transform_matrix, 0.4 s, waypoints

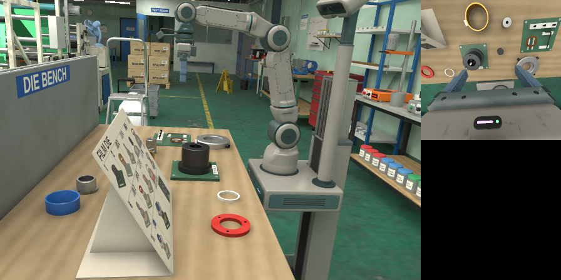R 484 55 332, 0 0 -100, 0 -100 0, 110. Base. Camera 499 1352 471, -10 -96 -28, -99 8 6
matrix: 1.000 0.000 0.000 0.484 0.000 -1.000 0.000 0.055 0.000 0.000 -1.000 0.332; gripper: 0.110
base: 0.000 0.000 0.000

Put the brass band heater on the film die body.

matrix: 0.961 -0.276 0.000 0.524 -0.276 -0.961 0.000 0.089 0.000 0.000 -1.000 0.281; gripper: 0.047
